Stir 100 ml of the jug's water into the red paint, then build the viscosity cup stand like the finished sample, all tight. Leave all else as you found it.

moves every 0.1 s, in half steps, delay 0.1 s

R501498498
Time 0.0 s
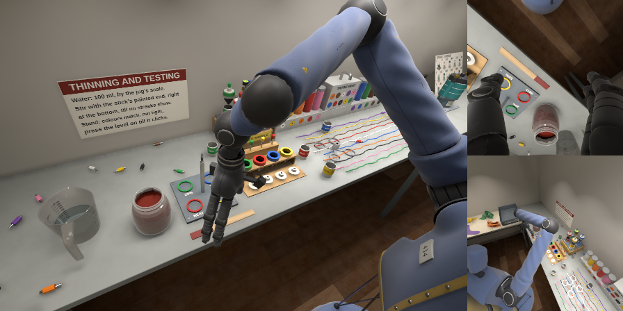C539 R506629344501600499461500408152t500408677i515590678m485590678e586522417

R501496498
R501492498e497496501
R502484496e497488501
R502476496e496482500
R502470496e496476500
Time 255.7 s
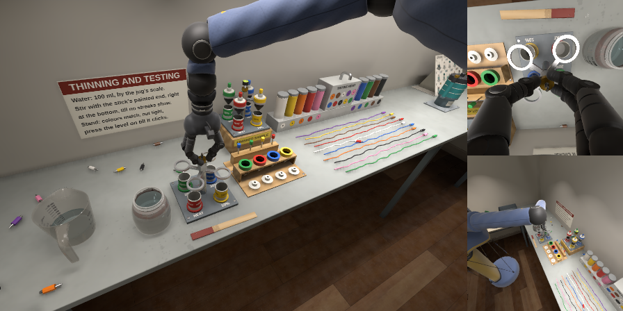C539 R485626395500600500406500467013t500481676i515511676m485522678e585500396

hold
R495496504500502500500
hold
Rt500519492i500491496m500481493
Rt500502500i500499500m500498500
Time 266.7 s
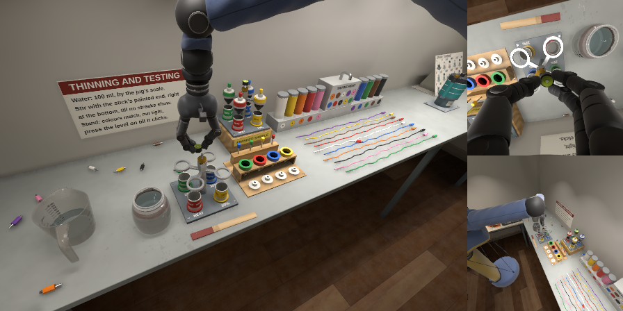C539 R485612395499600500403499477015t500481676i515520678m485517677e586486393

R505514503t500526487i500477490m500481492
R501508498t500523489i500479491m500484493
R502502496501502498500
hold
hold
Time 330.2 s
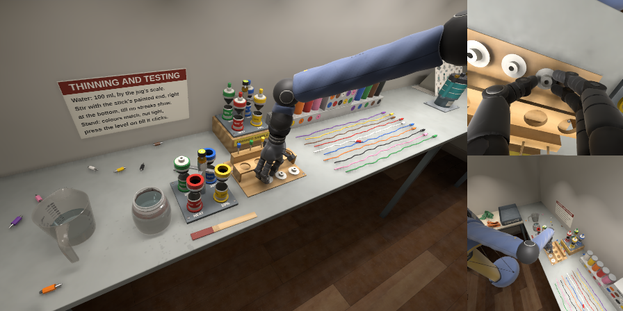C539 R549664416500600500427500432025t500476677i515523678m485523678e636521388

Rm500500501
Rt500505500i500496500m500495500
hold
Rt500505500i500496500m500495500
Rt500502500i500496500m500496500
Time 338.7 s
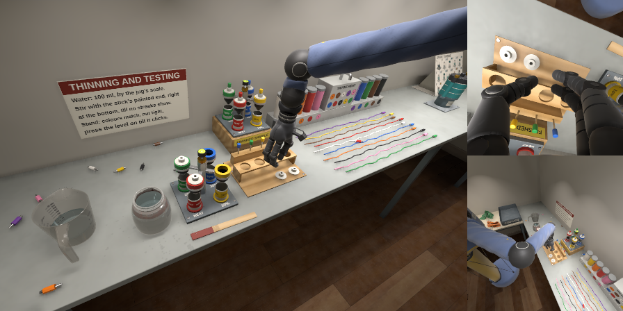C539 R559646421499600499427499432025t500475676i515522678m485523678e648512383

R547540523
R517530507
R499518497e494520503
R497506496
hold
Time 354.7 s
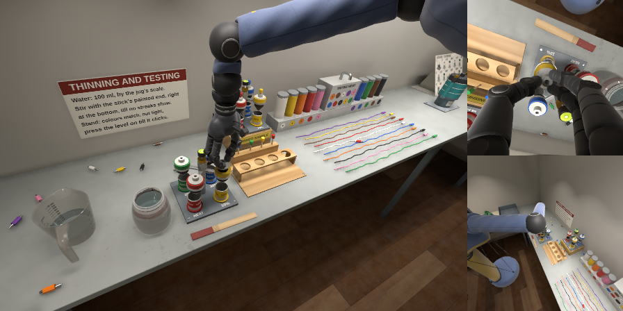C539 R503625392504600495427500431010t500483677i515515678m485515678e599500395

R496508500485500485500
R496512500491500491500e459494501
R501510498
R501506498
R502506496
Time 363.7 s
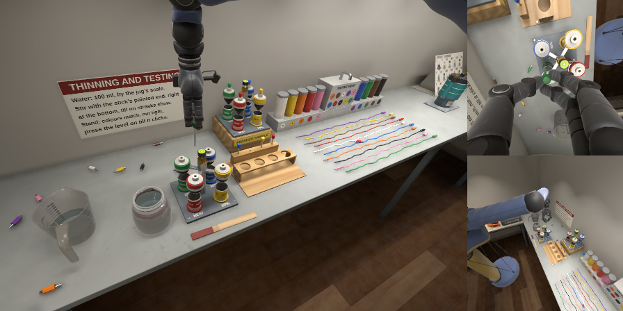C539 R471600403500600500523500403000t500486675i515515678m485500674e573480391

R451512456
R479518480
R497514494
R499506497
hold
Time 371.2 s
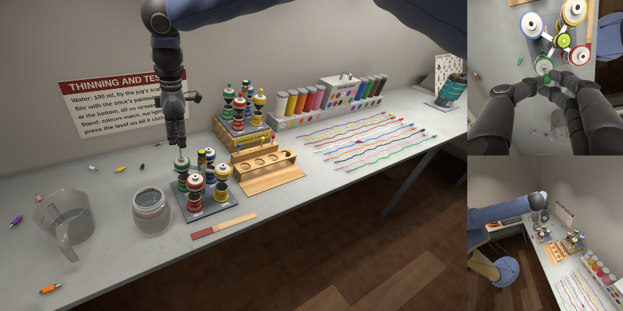C539 R464615399502600495523495403000t500487675i515514678m485495673e563489391

R502516496
hold
hold
R500512496
R500520496
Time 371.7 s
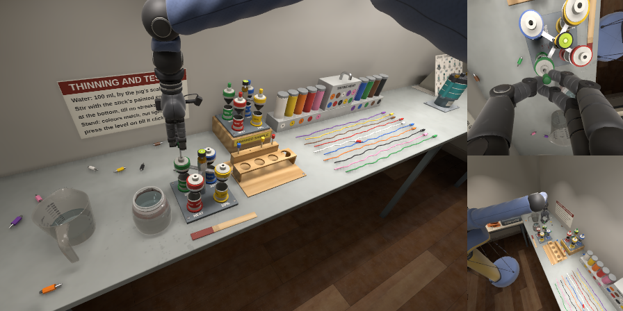C539 R464616399502600496523495403000t500487675i515514678m485495673e563490392

R502524496
R502526496
R502524496e496514503
R502524496e495512502
R502524496
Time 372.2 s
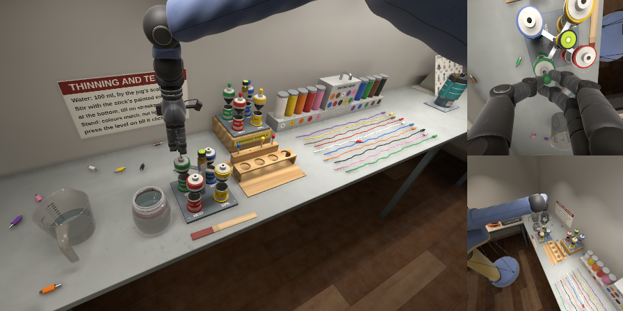C539 R464621399502600495523495403000t500487675i515514678m485495673e562492392

R502524496
R502522496
R502524496
R502522496
R502520496
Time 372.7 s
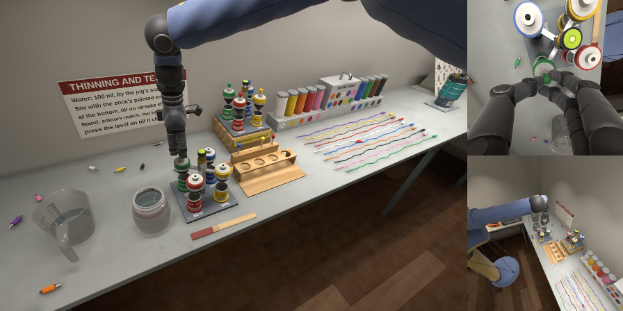C539 R464625399502600496523495403000t500487675i515514678m485495673e561495392

R500514496
R500510496i500466482
hold
hold
R501502498
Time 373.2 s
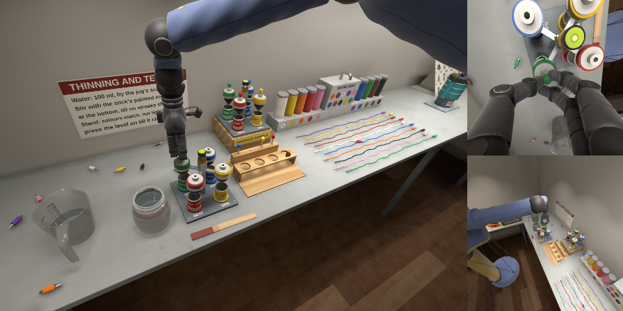C539 R464626399502600496523495403000t500487675i515514678m485495672e561495392

R499500497
R498500495
R499502493
R503504495
R505504496
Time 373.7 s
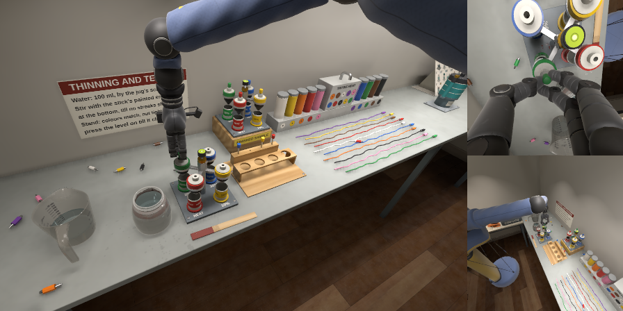C539 R464626399502600496523495403000t500487675i515514678m485495672e561495392

R506506497
R505508498
R500504500t500525488i500468483m500489494
R497506501t500525487i500467482m500489493
R496508498t500527486i500466482m500488493
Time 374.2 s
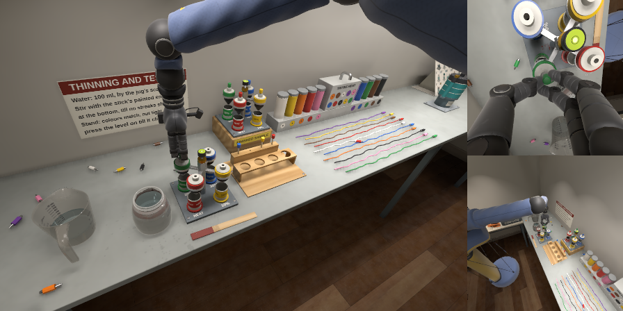C539 R464627399502600495523495403000t500487675i515514678m485495673e561496392

R498508495
R501508494
hold
hold
R502502496
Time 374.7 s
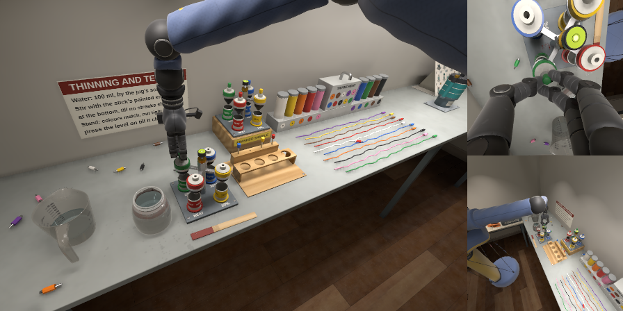C539 R464627399502600496523495403000t500487675i515514677m485495672e561496392

R500500496
R500500496
hold
hold
R499498497t500514494i500482492m500494496
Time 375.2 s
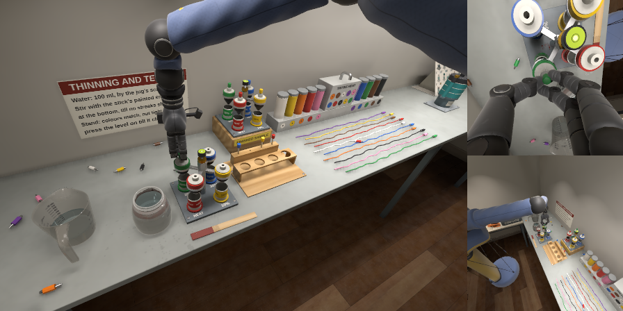C539 R464627399502600495523495403000t500487675i515514678m485495672e561496392

R499496497t500501500i500499500m500499500
Rt500499500i500501500m500501500
R502494496t500498500i500502500m500503500
R504478497504500502500t500497500i500503500m500504500
R510456499507500504500t500493500i500507500m500515502
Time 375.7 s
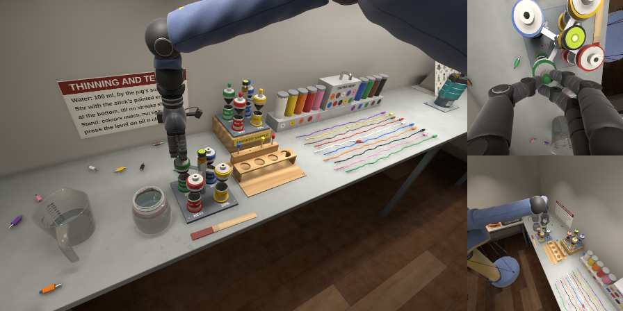C539 R464625399501600496523496403002t500484676i515518678m485498673e562495392

R536430501508496502500i500507500m500519504e546460500
R567420507504492500500i500503500m500518504e572452500
R589426512502490501500i500499500m500512503e590460501
R602446517500488500500m500507502
R610478523501486498500t500499500i500499500
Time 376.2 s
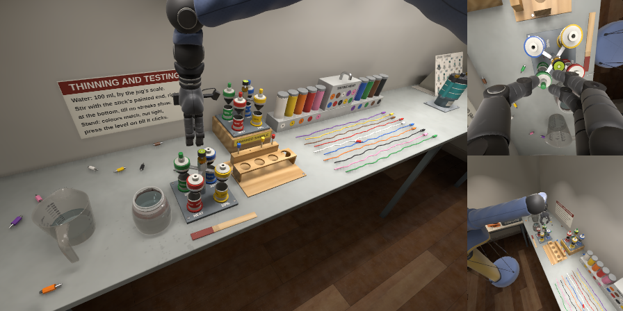C539 R482608402499600501530501405020t500478676i515522678m485519677e584484393

R612508529499484497500
R609528534499484497500e593522500
R606532539499486497500m500501500e592522497
R606530544501486498500e587524495
R604526552500484500500e586526492
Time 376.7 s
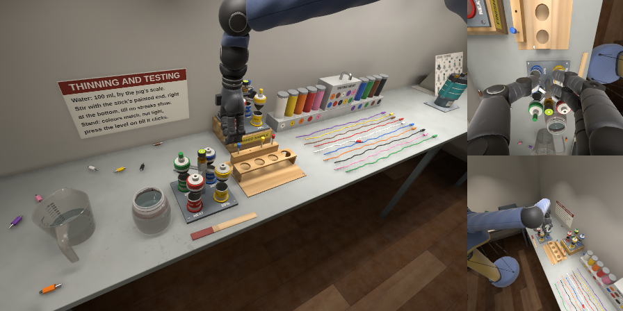C539 R511614412500600500543500410022t500477676i515522678m485521678e610489392

R599524560500484500500e578524490
R595522569501486498500e562522490
R586522576501486498500e556542494
R581522582501484498500e546544495
R576524586501484498500
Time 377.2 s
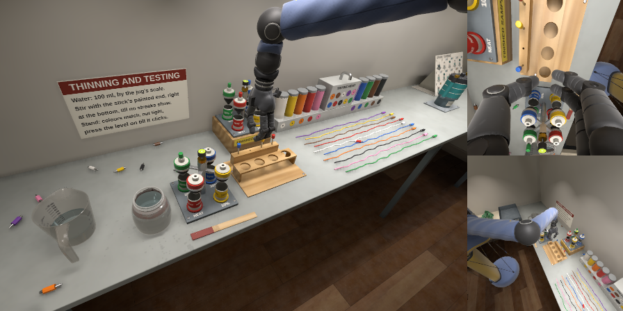C539 R536622431499600499556500417022t500477676i515522678m485521678e628497389

R570520590503486499500
R565520594503486499500
R562520595503486499500
R555524588503488499500e486530509
R546528575503490499500e481532510
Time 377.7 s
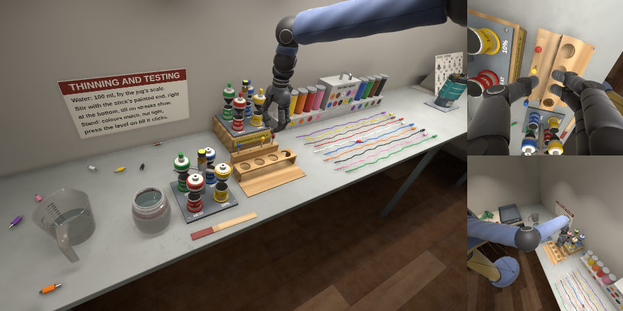C539 R553628456500600499566500425022t500477676i515522678m485521678e630502390

R526530544503494499500
R509524514
R499514497
R498506495e494518503
R497500496e494518503
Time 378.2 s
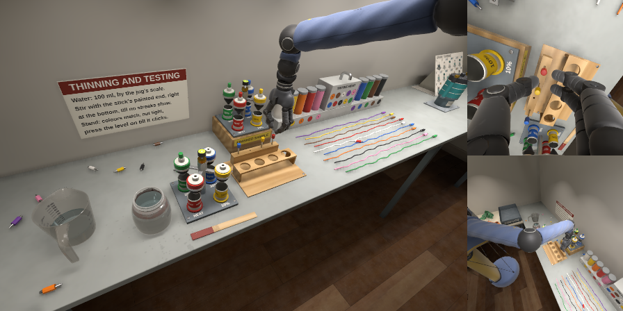C539 R557635462500600500568500427022t500477676i515522678m485521678e628506390

hold
hold
hold
hold
R500496496
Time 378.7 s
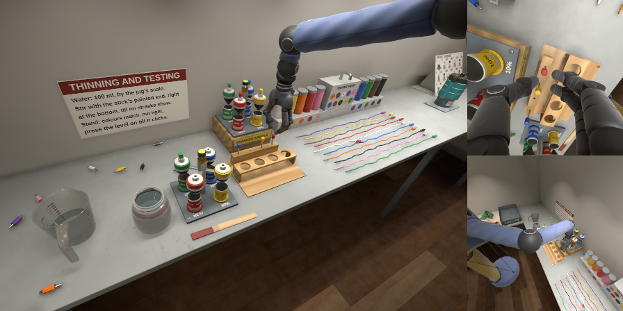C539 R557635463500600500568500427022t500477676i515522678m485521678e628507391

R500504496
R499516497
R498528499
R498540499500498500500
R498538499
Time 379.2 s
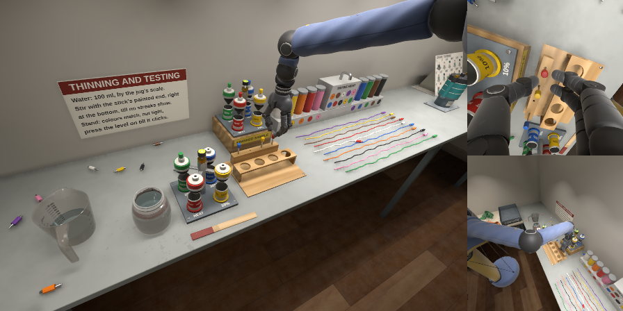C539 R556641463500600500568500427022t500477676i515522678m485521678e626510391

R499524497
R500510496e489522503
R500504496e499526502
R500502496
hold
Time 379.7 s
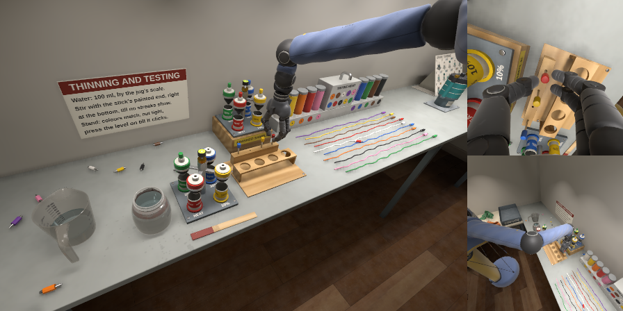C539 R557646463500600500569500427022t500477676i515522678m485521678e626514392

hold
hold
hold
hold
R501494498
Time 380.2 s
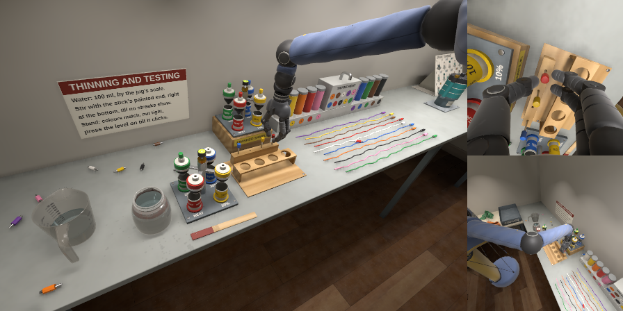C539 R556646463500600500569500427022t500477676i515522678m485521678e626514392

hold
hold
hold
Rt500504500i500495500m500495500
hold
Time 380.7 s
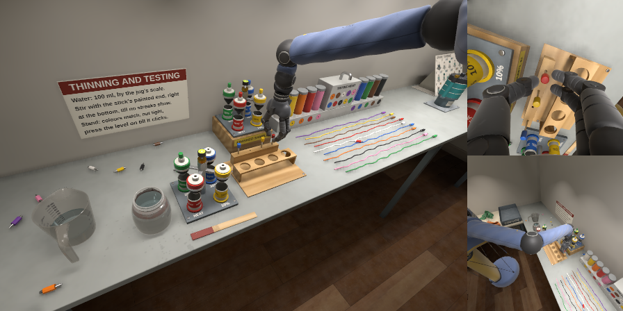C539 R556646463500600500569500427021t500478676i515521678m485521678e626514392

Rt500504500i500494500m500495500
Rt500504500i500494500m500495500
Rt500504500i500494500m500495500
Rt500504500i500494499m500495500
Rt500499500i500500499m500495500
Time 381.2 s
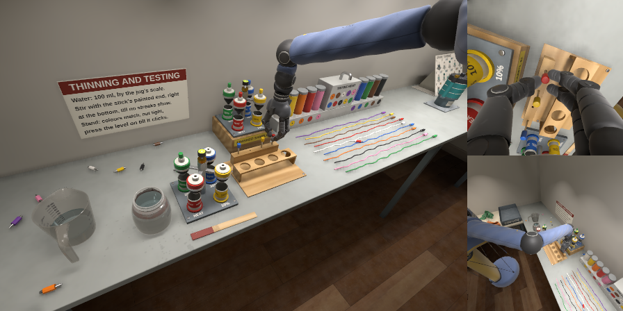C539 R556646463500600500569500427008t500483677i515514679m485513678e626514392

Rm500495500
Rm500495500
Rt500506498i500494498m500498498
Rt500512496i500490497m500495497
Rt500515495i500487496m500493496
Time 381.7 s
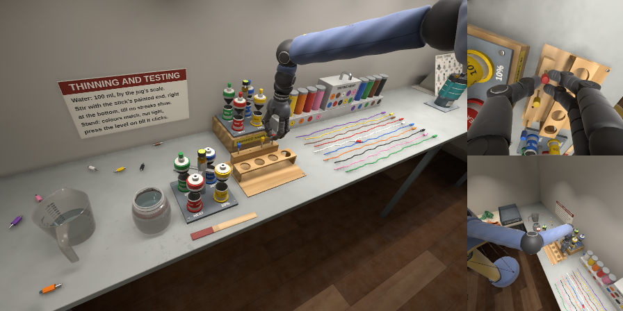C539 R556646463500600500569500427004t500484676i515514678m485507676e626514392

R500482496t500512495
R500460496i500486495
R496434482i500484494
R489414458t500510496
R479414430
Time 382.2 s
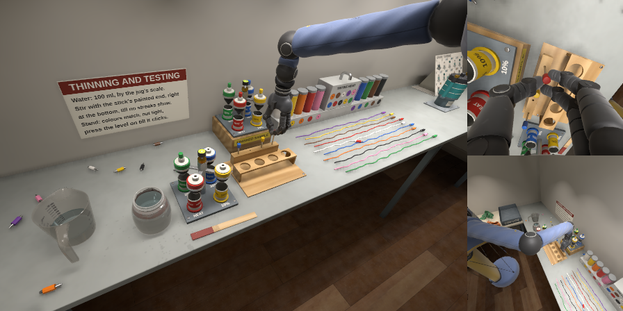C539 R555634459500600501569501427000t500486676i515515679m485501674e631510390

R471434402
R465452388e526488489
R458458384e515484492
R455458385
R450456387
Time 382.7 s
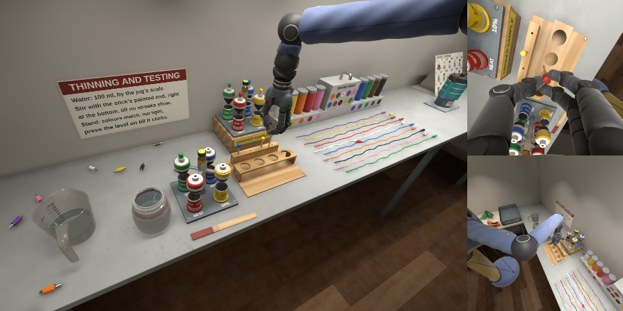C539 R546621432500600502569501427000t500486676i515515679m485501674e639505386

R443456390
R437456393e475482509
R430454398e457474513
R422452404
R414450411
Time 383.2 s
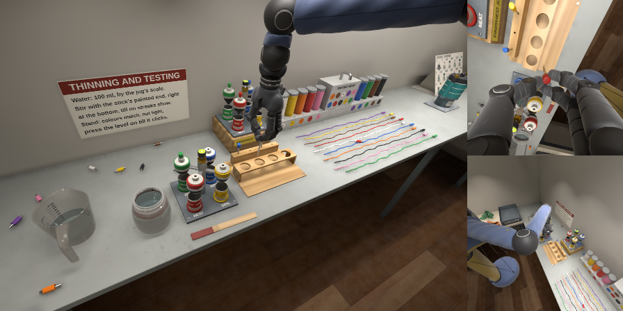C539 R529609406500600501569501427000t500486676i515515679m485501674e631500389

R410450418
R404456421e413452514
R399466425e395414505
R394474431e390420502
R389484436e389456504
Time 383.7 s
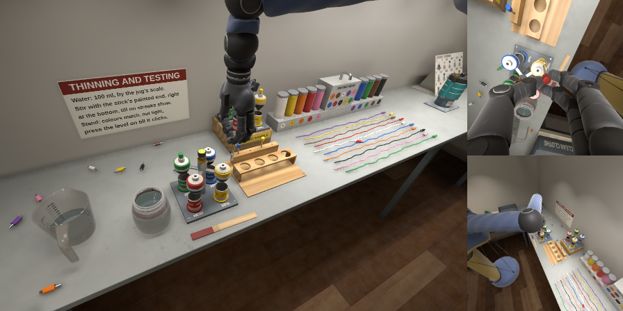C539 R503599386500600501569500427000t500486676i515515679m485501674e605484391

R392498439e386486505
R395506446499502502500e390498502
R420512459e418508501
R458518477e458514502
R487518491
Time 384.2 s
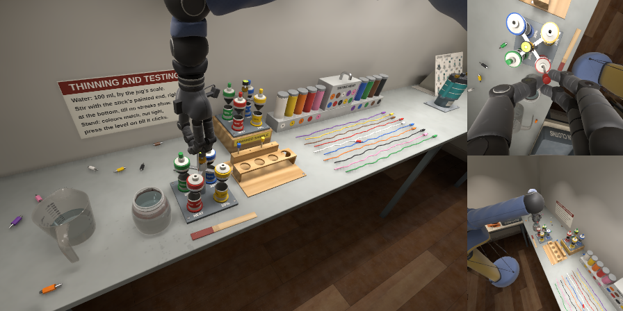C539 R480602375501600500568500427000t500486676i515515679m485501674e580482392

R500512496
R500506496
Rt500509497i500483493
hold
hold
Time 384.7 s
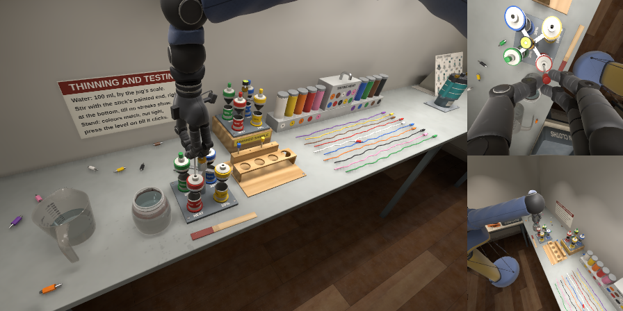C539 R480604375500600500568500427000t500486676i515514679m485501674e580483392

hold
R498498504490500497500
R494502511483500493500
R493502510
R496502503496500498500
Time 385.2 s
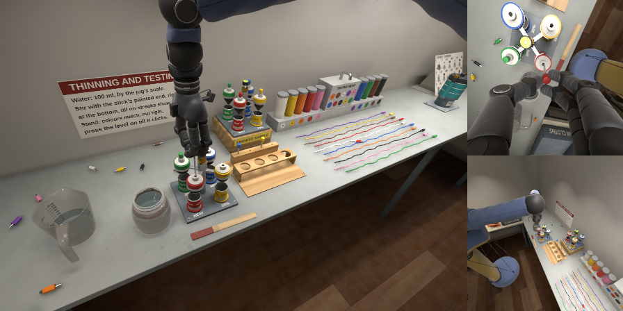C539 R479605377503600492568492427000t500486676i515514679m485501674e578484392

R500502496
R501504494
R500506496
R499506497
hold
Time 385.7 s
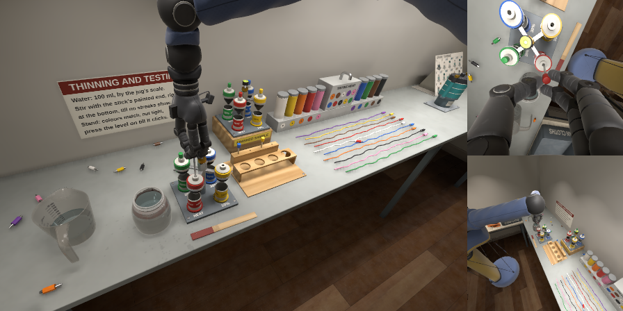C539 R479607377503600492568492427000t500486676i515514679m485501674e578486393

hold
hold
hold
R502498496t500518492i500477489m500493497
Rt500528484i500469483m500485491
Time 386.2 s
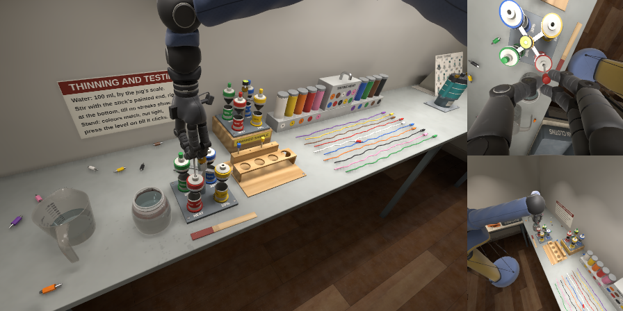C539 R479607377503600492568492427000t500486676i515514679m485501674e578486393

Rt500529484i500468483m500485492
Ri500466482m500486492
R499502497
R500508496m500488493
R500512496
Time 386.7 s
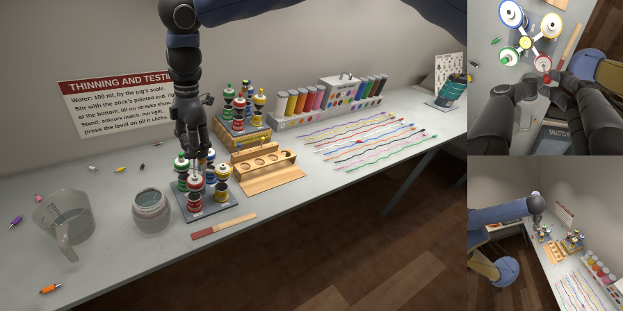C539 R479608377503600492568492427000t500488675i515515679m485497672e578487393

R499512497
R499512497
R500514496
R500514496
hold
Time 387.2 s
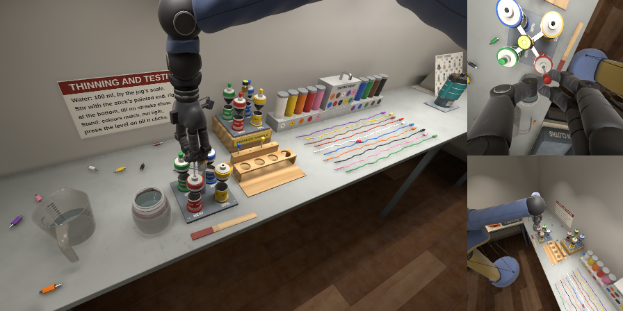C539 R479611377503600492568492427000t500488675i515515678m485497672e577488393

hold
hold
R502514496
R502526496
R500536496i500465481e492518502
